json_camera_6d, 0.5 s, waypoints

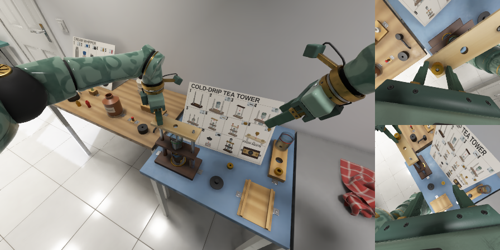R 235 -25 409, -34 34 88, 73 -49 48, 73. L -107 -28 592, 0 70 71, 26 69 -68, 42. Base. Head -4 45. Camera 663, 0 -70 -71
{"right": {"position": [0.235, -0.025, 0.409], "rotation": [-0.594, -0.800, 0.078, 0.727, -0.494, 0.477], "gripper": 0.073}, "left": {"position": [-0.107, -0.028, 0.592], "rotation": [0.966, -0.184, 0.183, 0.260, 0.689, -0.676], "gripper": 0.042}, "base": [0.000, 0.000, 0.000], "head": [-0.067, 0.794]}

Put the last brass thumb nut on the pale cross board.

{"right": {"position": [0.229, 0.007, 0.463], "rotation": [-0.620, -0.767, 0.168, 0.733, -0.488, 0.475], "gripper": 0.070}, "left": {"position": [-0.116, -0.051, 0.555], "rotation": [0.955, -0.228, 0.187, 0.294, 0.684, -0.667], "gripper": 0.042}, "base": [0.000, 0.000, 0.000], "head": [-0.065, 0.795]}
